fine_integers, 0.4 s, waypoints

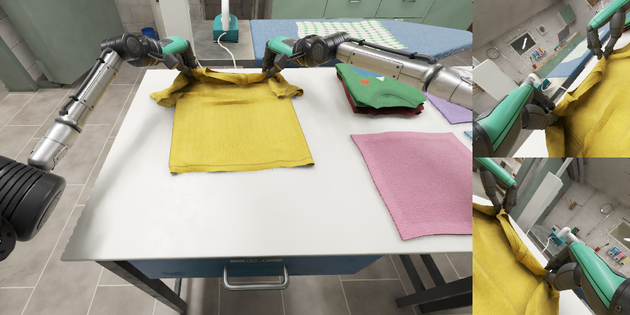R 760 -93 943, 37 22 -90, 78 45 43, 0, tips 16 37 125, 21 52 126, 3 49 127, -12 47 121, -27 49 110. L 761 133 943, 38 -22 -90, -78 44 -44, 0, tips 16 -42 125, 22 -54 127, 2 -47 125, -13 -47 122, -27 -49 110. Base. Head 0 42. Camera 141 0 1282, 65 0 -76, 0 -100 0
75987,-9319,94303,14307,24819,5651,0,1574,3701,12492,2133,5167,12607,266,4939,12653,-1203,4739,12119,-2709,4907,10954,76111,13282,94332,-14428,24695,-5714,0,1559,-4199,12486,2205,-5436,12670,236,-4683,12492,-1277,-4724,12156,-2709,-4914,10962,0,0,0,-17,7336

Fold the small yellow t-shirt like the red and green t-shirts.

77091,-9311,92701,14553,24396,5853,0,2048,7736,10245,1819,2738,11398,552,3551,11868,-1201,4734,12118,-2701,4904,10954,77199,13388,92796,-14629,24195,-5946,0,2042,-8153,10205,1880,-2902,11433,558,-3623,11876,-1277,-4721,12158,-2701,-4911,10962,2,10,-1,-26,7336
